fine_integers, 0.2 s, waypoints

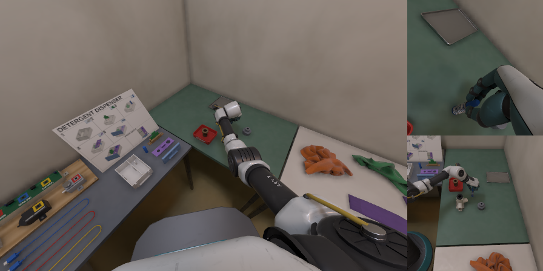R 669 -298 83, 0 0 -100, 84 -55 0, 7, tips 15 35 125, 24 56 126, 7 58 125, -10 40 66, -22 39 60. Base. Camera 71 -17 719, 63 -11 -77, -17 -98 0
66894,-29819,8300,-27621,-14906,-14,655,1513,3542,12463,2354,5585,12581,656,5809,12546,-974,4037,6588,-2157,3912,5960,0,0,0

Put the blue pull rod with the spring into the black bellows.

66895,-29828,8311,-27621,-14911,-18,0,1513,3642,12463,2354,5285,12581,656,5709,12546,-1010,4009,6624,-2095,3929,5909,-9,2,-3
